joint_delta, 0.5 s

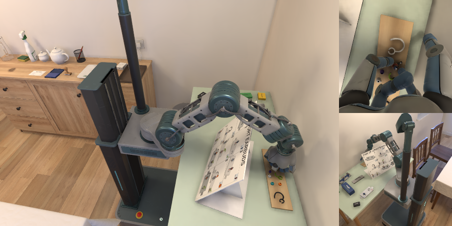R joints 45 -41 39 90 -17 43 43, 649 -77 30, 14 20 -97, 82 -57 0, 22, tips 0 -19 158, 93 0 158, 0 22 158, 24 0 99. Torso joints 577. Base. Camera 319 -704 864, -18 73 -66, 98 20 -5

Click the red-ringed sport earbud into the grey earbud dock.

R500500500500500500500478t500503500i500500500m500489499r500500501 B500500500
